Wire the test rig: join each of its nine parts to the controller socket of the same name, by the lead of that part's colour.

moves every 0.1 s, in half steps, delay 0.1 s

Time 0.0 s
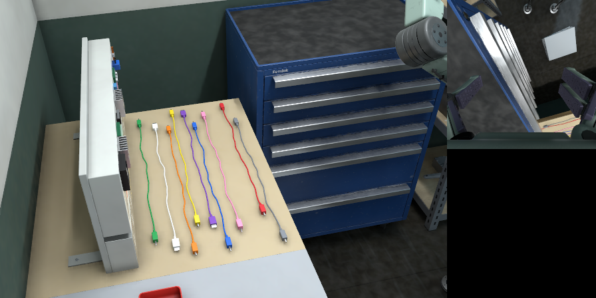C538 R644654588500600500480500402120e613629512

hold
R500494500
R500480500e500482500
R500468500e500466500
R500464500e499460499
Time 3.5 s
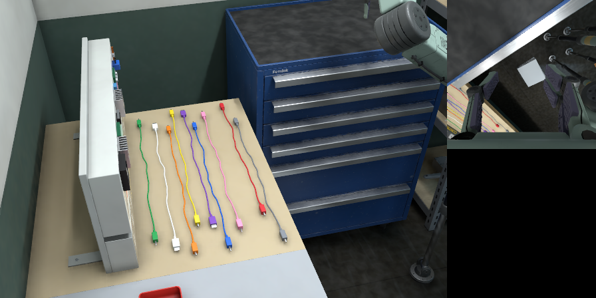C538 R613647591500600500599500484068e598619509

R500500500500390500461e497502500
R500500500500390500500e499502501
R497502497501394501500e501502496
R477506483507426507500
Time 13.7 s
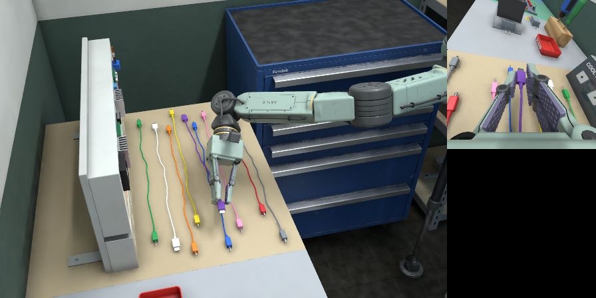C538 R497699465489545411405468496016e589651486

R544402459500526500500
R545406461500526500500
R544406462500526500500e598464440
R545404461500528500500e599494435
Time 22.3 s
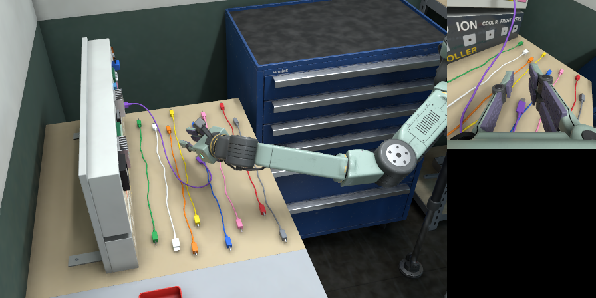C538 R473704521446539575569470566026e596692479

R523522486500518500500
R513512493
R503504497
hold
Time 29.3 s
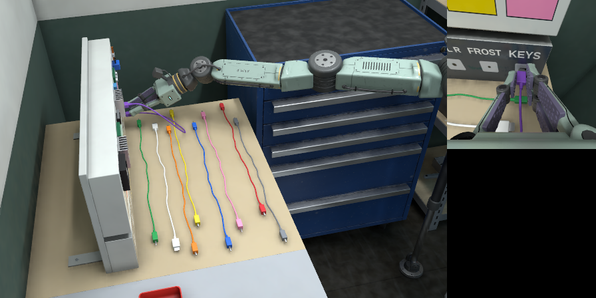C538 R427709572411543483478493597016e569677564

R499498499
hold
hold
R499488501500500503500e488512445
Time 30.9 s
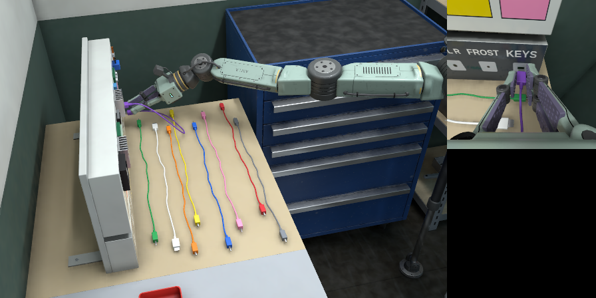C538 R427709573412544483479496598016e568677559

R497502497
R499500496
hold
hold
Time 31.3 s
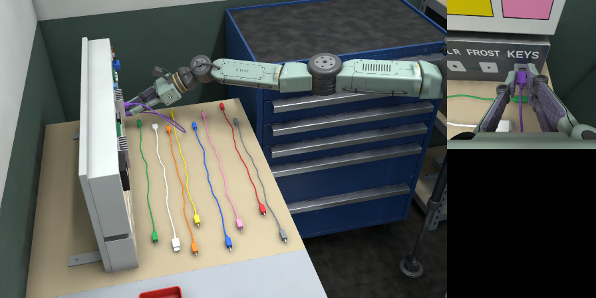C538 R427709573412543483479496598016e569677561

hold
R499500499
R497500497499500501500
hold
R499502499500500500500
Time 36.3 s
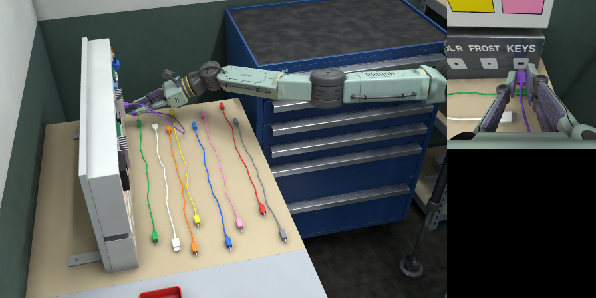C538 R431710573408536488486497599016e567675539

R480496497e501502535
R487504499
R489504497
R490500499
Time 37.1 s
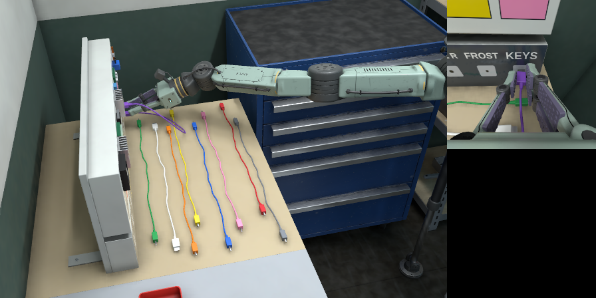C538 R426709572408537488485497599016e567676548

R486502497500500503500
R487502499
R492502497500500503500
hold
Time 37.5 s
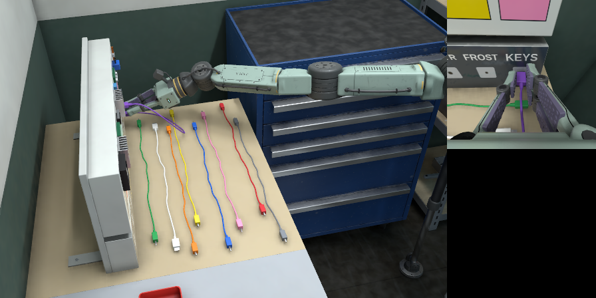C538 R425709572408536487485497599016e568678555

R496502499
hold
hold
R500500500
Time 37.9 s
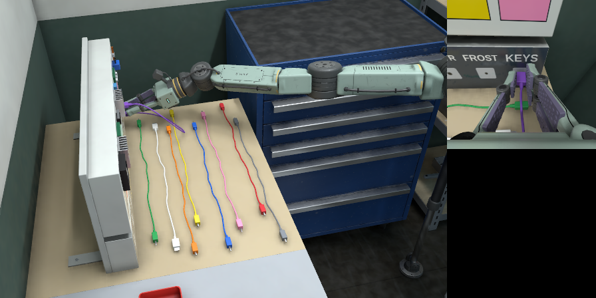C538 R425709572408536487485497599016e568678555

R503500500
hold
R503500500
hold
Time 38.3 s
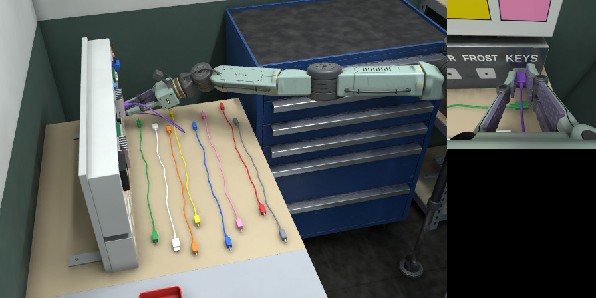C538 R425709572407535488485496599016e567678552

hold
R503500500500500497510
R503500500500500497507
hold
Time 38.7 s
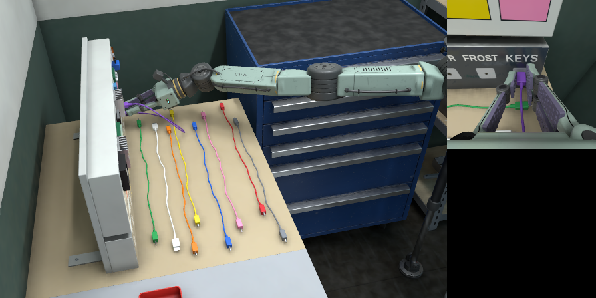C538 R425709572407536488485497599018e567678552

hold
R501498501
R516484504
R531472506
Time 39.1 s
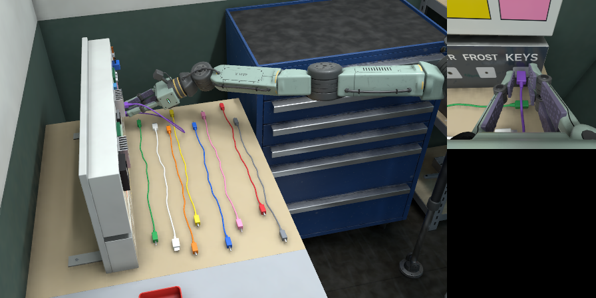C538 R425709572408536488485497599023e567677551

R540458503501508501500
R538450507503520500500
R533442504506528497500
R527438504507534499500
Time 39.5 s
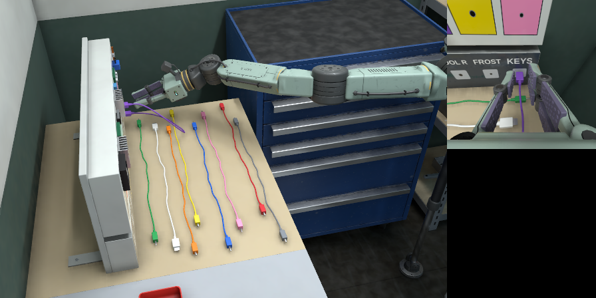C538 R433700574407536496494496600023e568666527

R523438503507538499500
R524444504507540496500
R528450503507540496500
R534458503506540497500
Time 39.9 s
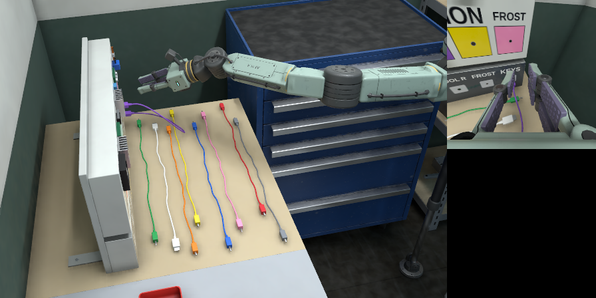C538 R438689574409538519517491598023e571660516

R540472503506538497500
R545484503507538496500
R551496503507538496500
R555506502507540496500
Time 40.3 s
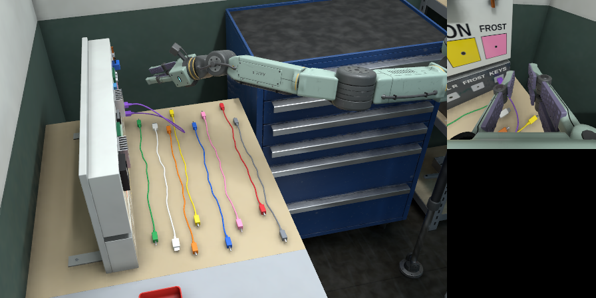C538 R446683575419539544542486590023e576657505

R559514503507540496500
R559520503507540496500
R555524504504540496500
R552532502504540496500
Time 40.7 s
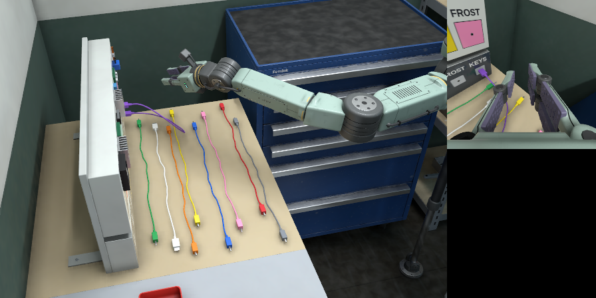C538 R458685575435539566564481574023e579672496

R547540502506540494500
R541546502504540493500
R534552503504540493500
R527556502501538493500
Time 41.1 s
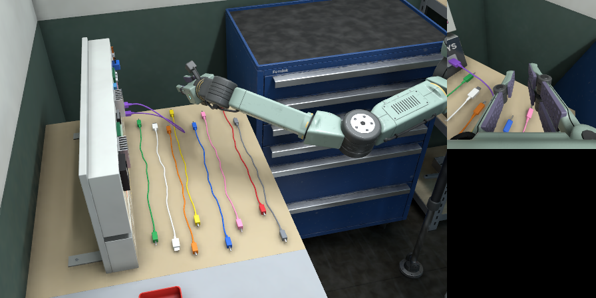C538 R468693575458539582582477553023e579684497

R524556502501536493500
R523552503501532493500
R518544501500526494500
R513532501500522497500
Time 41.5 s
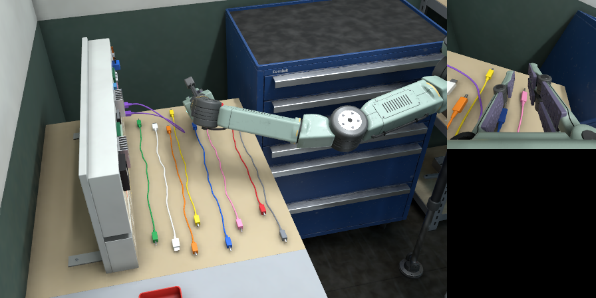C538 R474705576483539591591472529023e574687509

R510520501500514497500
hold
R501502499
hold
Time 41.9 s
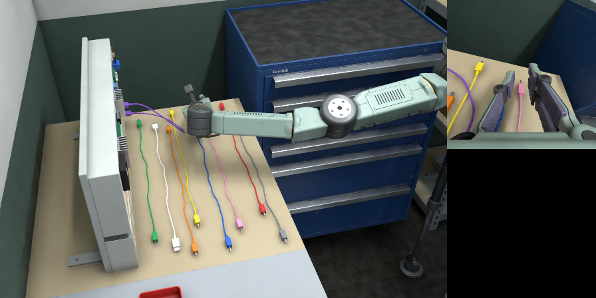C538 R476709576493539592593470519023e571685518

R500502500500500500500
hold
hold
R504518501
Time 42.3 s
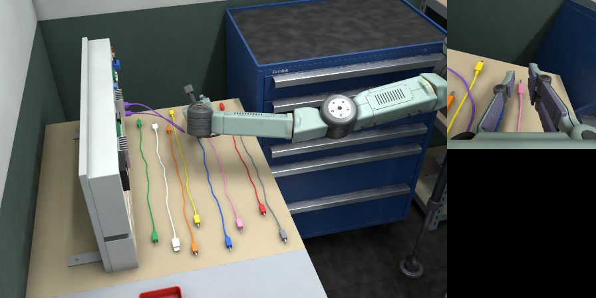C538 R476710576493539592593470519023e571685518

R508534503
R511540503
R510534501499502501500
R510530501
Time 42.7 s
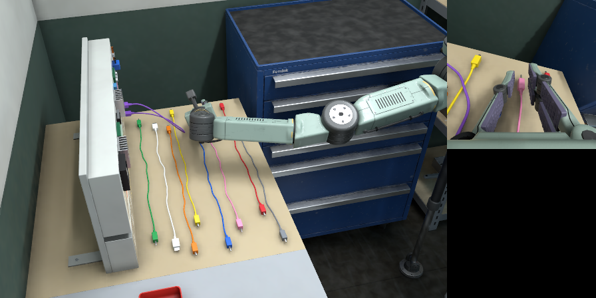C538 R478715576493539592593470519023e572689516

R508524503500500500500
R504514501
hold
hold
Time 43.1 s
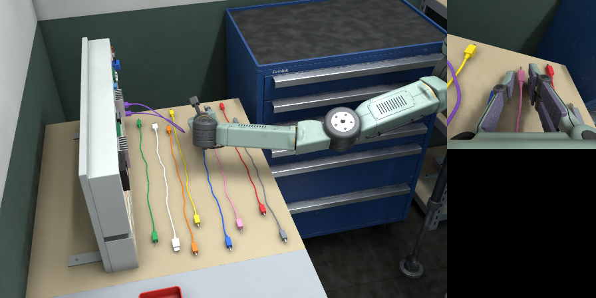C538 R479720577494539592593470519023e573692514

hold
R500500500500500500477
hold
hold
R499502499
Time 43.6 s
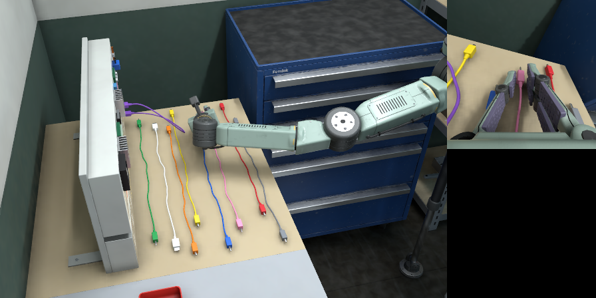C538 R479720577494539592593470519015e573692514

hold
hold
hold
hold
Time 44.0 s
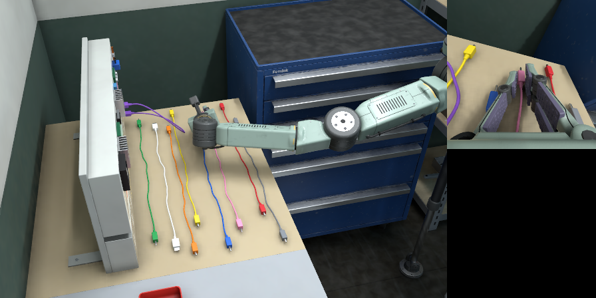C538 R479720577494539592594470519013e573692514

hold
hold
R492478497500498500500
R483450497499494499500
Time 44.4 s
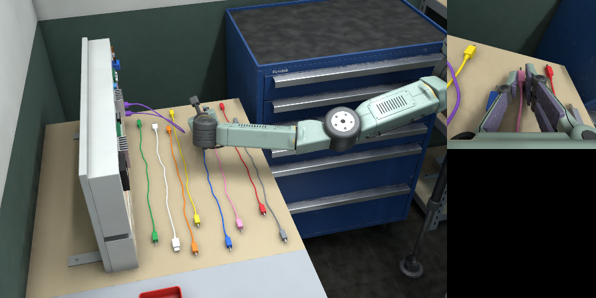C538 R479719577494538592593470519012e573692514

R480436500497482500500
R484438501500470500500
R486440500503464500500
R487442501501462499500
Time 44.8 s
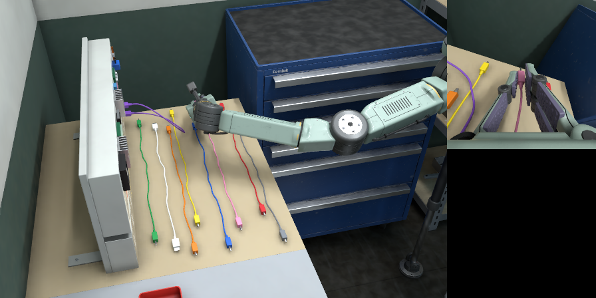C538 R475705577477539589588470536012e577690503

R486442503501462499500
R487446501503462500500
R486448503503462500500
R483446506503462500500
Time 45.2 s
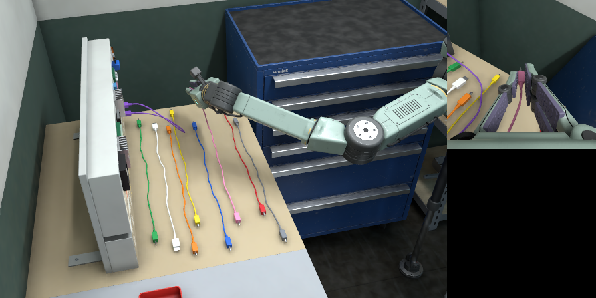C538 R472695577456539581576469557012e581686494

R479446507501462499500e509414477
R476448504501462499500
R473450504501462499500
R473454504501462499500
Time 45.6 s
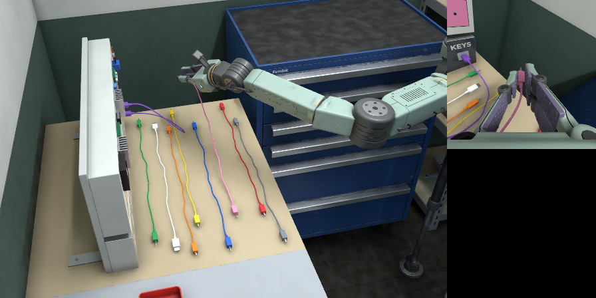C538 R468684578435538566558468575012e583670489

R472464503501462499500e504362544
R470470501501464499500e500394551
R469478500501468499500e490456541
R465486498501468499500e481504530
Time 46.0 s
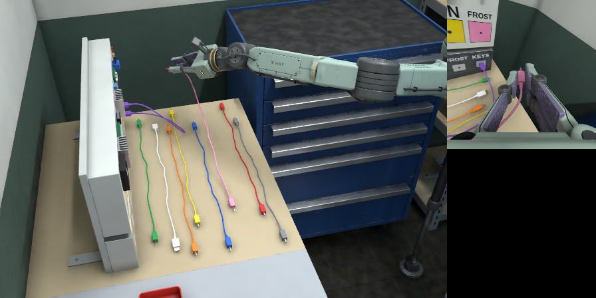C538 R461676579420538546534467588012e583642499

R460494494503466500500e474532525
R459498490501466501500
R459504490501466501500
R458512489501468501500
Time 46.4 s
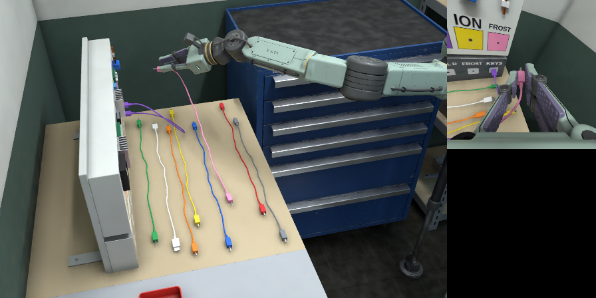C538 R454676578412538529516466593012e579647503

R456516490503468500500
R456516487503468500500
R455514488501470501500e476512566
R452514488500474500500e477508573
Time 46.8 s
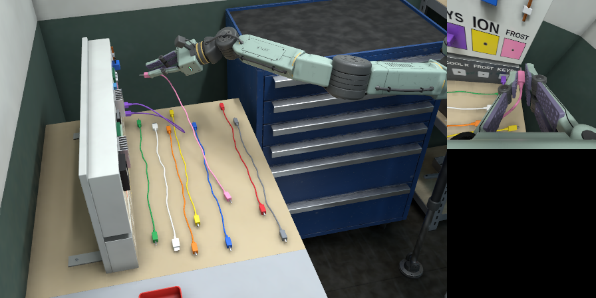C538 R444678575408538508494465593012e573652514

R452508488500480500500
R455506488
R469504491
hold
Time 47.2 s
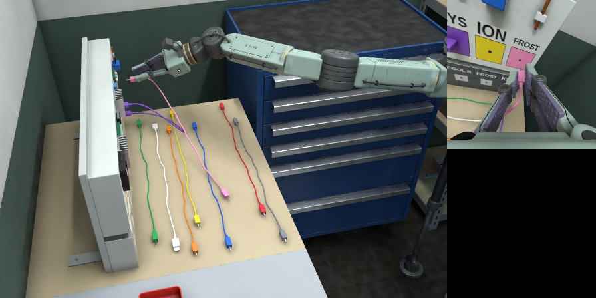C538 R434680573407537498484465592012e569655527

R499500499
hold
hold
hold
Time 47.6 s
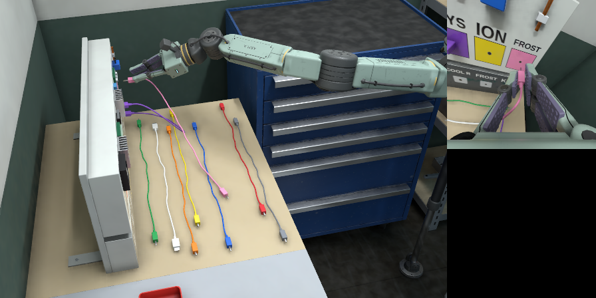C538 R434680573407537498484465592012e569656529

hold
R497500500
R484500499
R473500496501498499500
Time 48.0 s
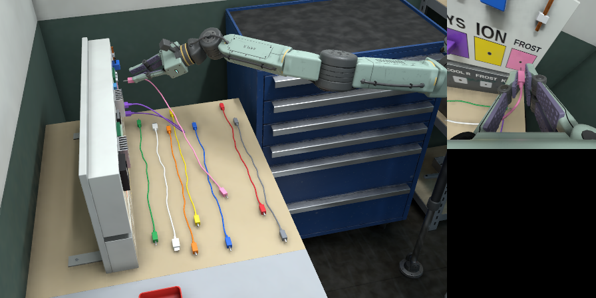C538 R433680573407537498484465592012e569656529

R473502496
R480502497
R490498499
hold
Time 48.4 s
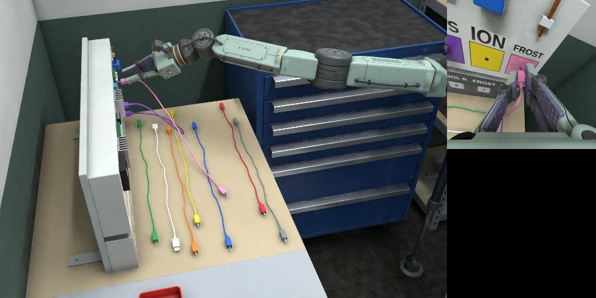C538 R428680572408538497483464592012e568659537

hold
hold
R489500497500500503500
R479500496
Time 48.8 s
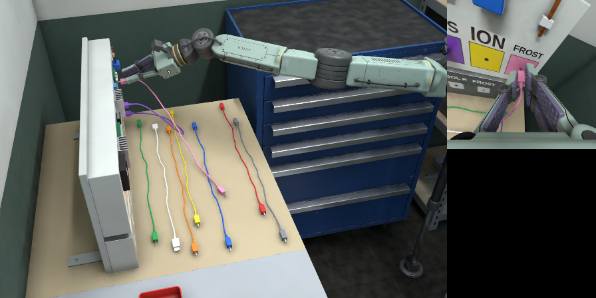C538 R428680572408538497483464592012e568659537

R473502496500500503500
R473504496
R477506497500500506500
hold
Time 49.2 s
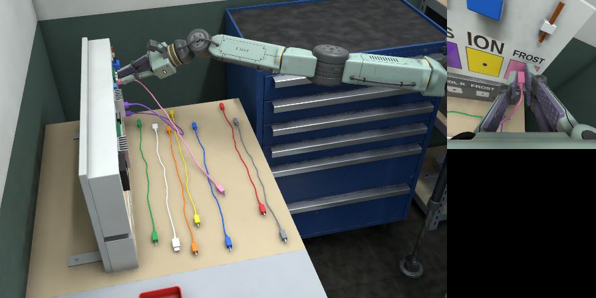C538 R424680571408538497482465592012e567663548

R487506499
hold
hold
R494502500500502503500
R501502501
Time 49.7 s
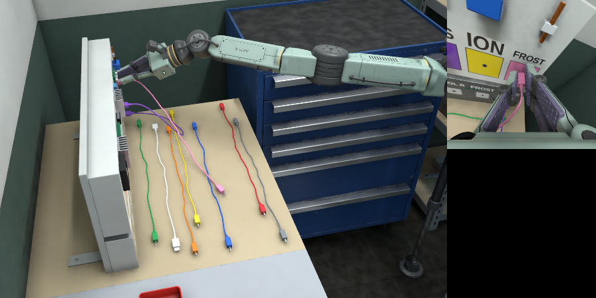C538 R424680571407538497482465592012e567663548

R501502501501500501500
hold
hold
hold
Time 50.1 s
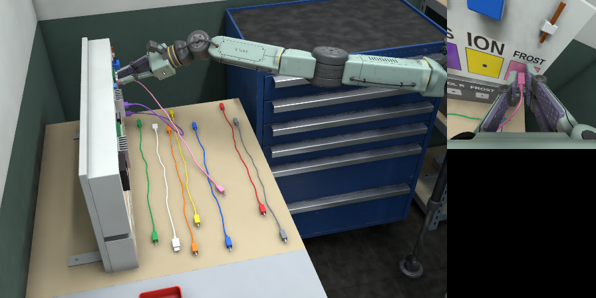C538 R424680571407537497483464592012e567662545

hold
hold
R503502503
hold
hold
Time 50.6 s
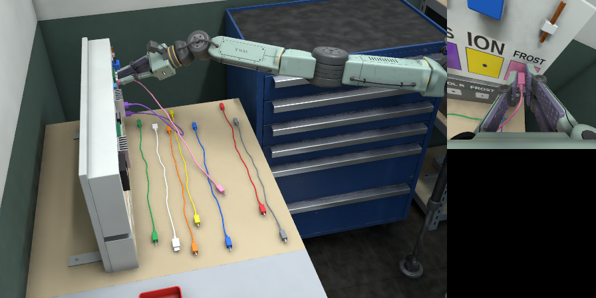C538 R424680571407536497483464592012e567662544

R503502503501502499514
hold
hold
R500500500499500499500
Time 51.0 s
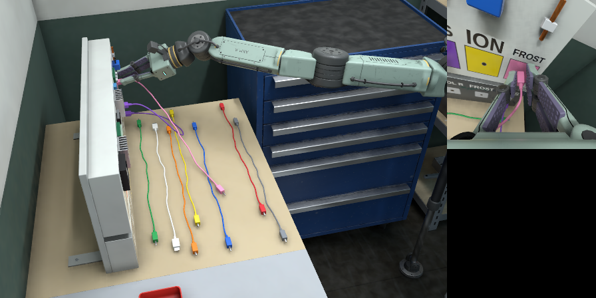C538 R425681572407537498484464592022e567662544

hold
hold
R503496500
R523482500
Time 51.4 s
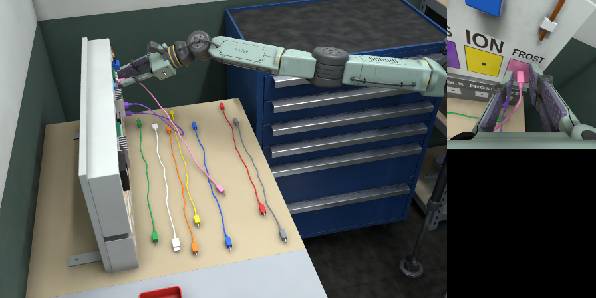C538 R425681572407537497483464592026e567662544

R547466499500502497500
R565458497503504489500
R574460506506508477500
R582464512506508469500
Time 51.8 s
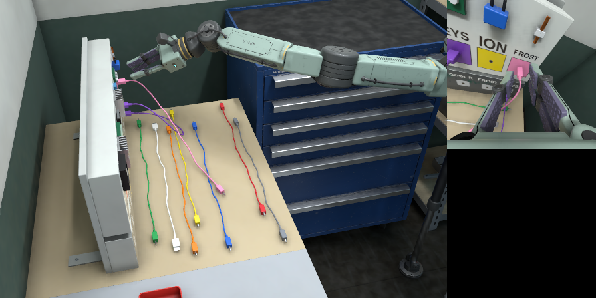C538 R437673572410544501483464592026e570651526

R586468510507504465500e524444462
R585476500507490470500
R576484489504476479500
R564494482501466487500e511474494
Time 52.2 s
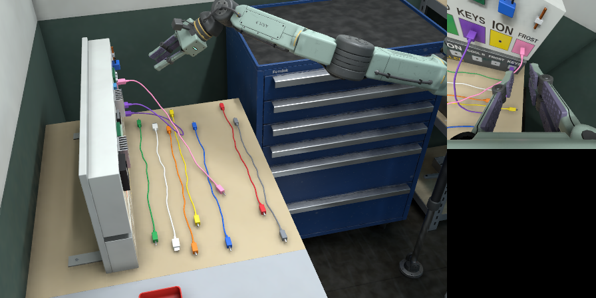C538 R453668572420559500473464589026e574643520

R554498478501460493500e500502500
R550502476501458496500e496508504
R550502476500460497500e497500508
R547500476500460497500e497496514
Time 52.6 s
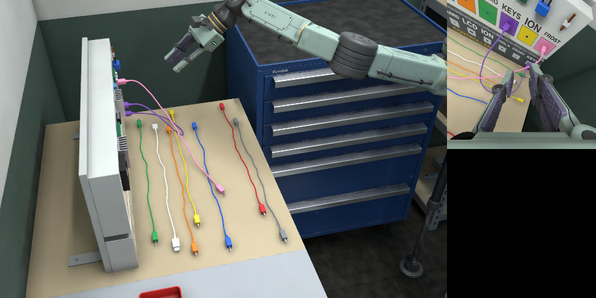C538 R465668567426563477446465576026e575640519

R545502472500460497500e491510514
R541508465500458497500
R537514458500458497500
R531516452500458497500
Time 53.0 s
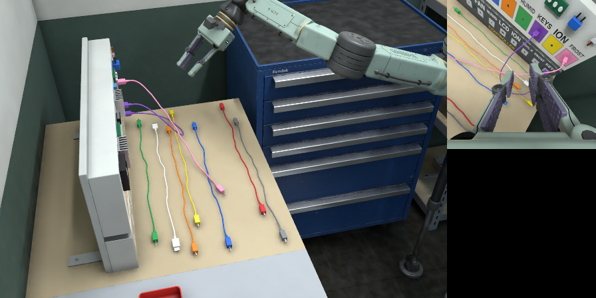C538 R473669561435564459428465560026e575641521

R526520446501460496500
R521524439501460496500
R519528434500460497500
R517530432501460499500e496508504
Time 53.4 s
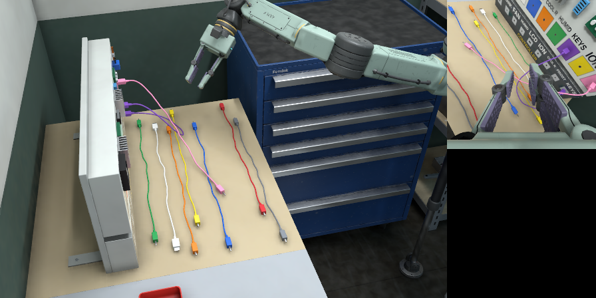C538 R479674547453566441412467533026e574643522

R516528434501460499500
R516526434501460499500
R516530434501460499500
R516530434501462499500
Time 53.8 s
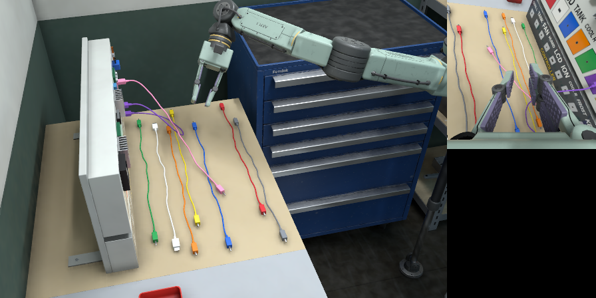C538 R482680533473567431406467505026e573646523

R517532432500462497500
R520538429496462499500
R523550427490462499500
R527564425484468496500e493530496
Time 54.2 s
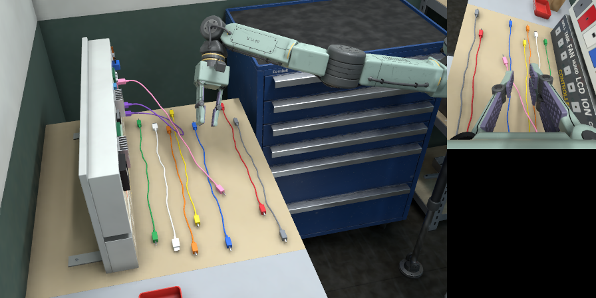C538 R486687520491566426407468482026e571650523

R530574428479474493500e494526497
R531574435473480493500e496526499
R527570448476486493500
R523558460479492493500
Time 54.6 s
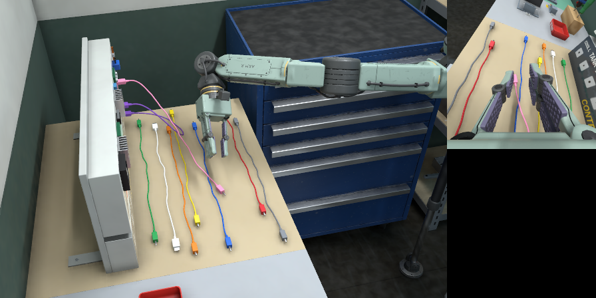C538 R492702505508553416410468471026e570656523

R517542469484494496500
R509520486492496497500
R501506496
hold
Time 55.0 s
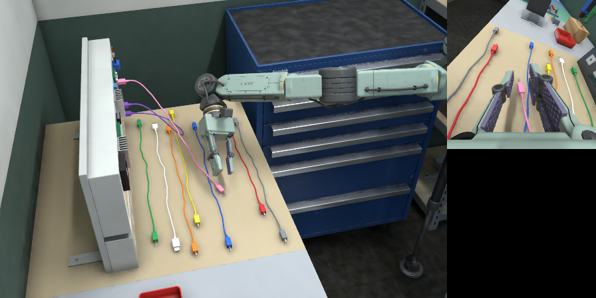C538 R495710500514544411410468470026e569663522

R500500500
R500502500501502501500
R496516496503502506500
R492530491501502510500
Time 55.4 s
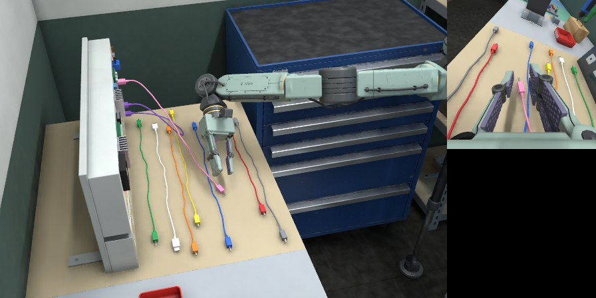C538 R495711500512546412410467471026e569663521

R492534491501500510500
R492528494
R493526496500500503500
R492524497
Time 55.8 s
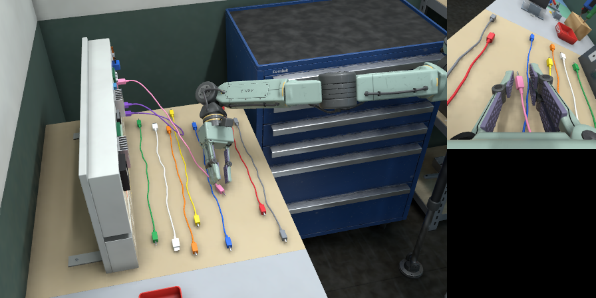C538 R493717498510546412412463470026e569666521

R494514497501502501500
R499504499
hold
hold
